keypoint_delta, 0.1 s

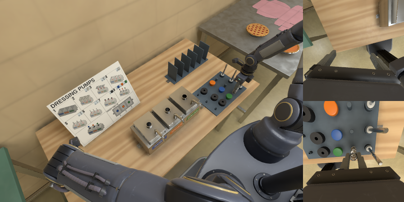R 491 835 647, 0 100 0, 76 0 65, 23. L -206 602 90, 0 100 0, 94 0 34, 110. Base. Camera 906, -4 83 55, 100 5 0

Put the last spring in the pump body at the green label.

R500500499518499516483499486 B500500500
